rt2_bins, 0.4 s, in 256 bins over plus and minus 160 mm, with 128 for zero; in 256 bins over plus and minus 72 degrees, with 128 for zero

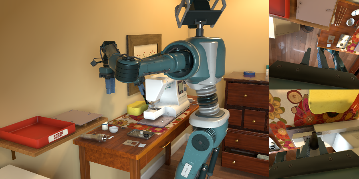R 513 -295 947, -29 -15 -94, 18 -98 10, 25. L 357 329 1098, 0 0 -100, -1 -100 0, 23. Base. Camera -393 1389 1382, 49 -85 -21, -87 -50 -2

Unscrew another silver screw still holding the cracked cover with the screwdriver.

0 128 128 131 119 120 94 254 128 128 128 128 128 128 201 128 128 128
